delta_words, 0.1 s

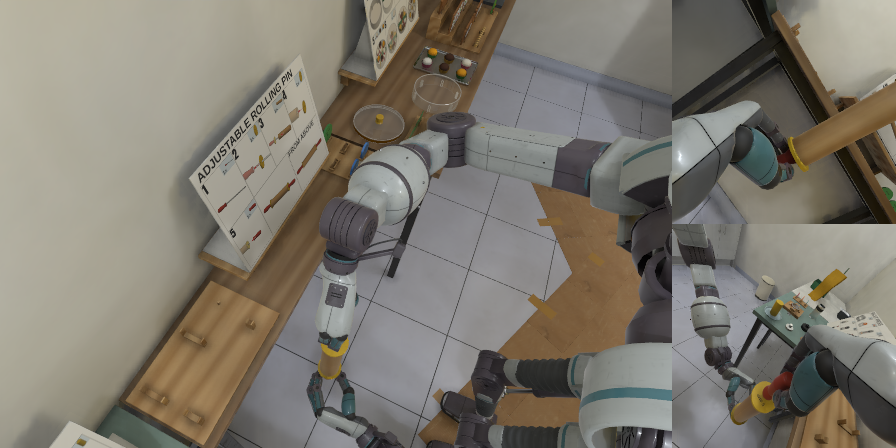R 48 846 298, -1 100 0, -26 -1 -97, 12, tips 22 33 153, 24 77 155, 9 55 79. L 49 1161 297, -17 -3 98, 98 -2 17, 18, tips 21 -38 153, 29 -74 155, 6 -78 155. Base. Camera 1804, 5 83 55, 100 -6 0

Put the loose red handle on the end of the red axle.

R up 2 close 12t501512497i502489497m500500500 L up 2 tipaway 0 close 15t504474491i500517494m500509497 B500500500
